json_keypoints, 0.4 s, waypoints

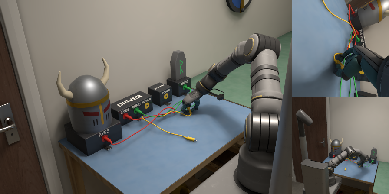R 510 -221 5, 27 -15 -95, 48 88 0, 3, tips 15 28 91, 17 47 92, 6 38 51. Base. Camera -240 670 655, 68 -59 -44, -68 -73 -7
{"arm": {"points": [477.0, -203.7, 119.4, 504.2, -231.2, 5.3, 515.0, -211.4, 5.3], "thumb": [14.9, 27.6, 90.7], "index": [16.5, 47.1, 92.2], "middle": [5.5, 38.4, 51.3]}, "base": [0.0, 0.0, 0.000]}

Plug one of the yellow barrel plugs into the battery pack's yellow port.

{"arm": {"points": [476.7, -203.9, 118.9, 504.4, -230.6, 4.7, 514.2, -212.6, 4.8], "thumb": [14.8, 38.3, 84.6], "index": [18.5, 36.0, 84.0], "middle": [5.5, 38.4, 52.3]}}
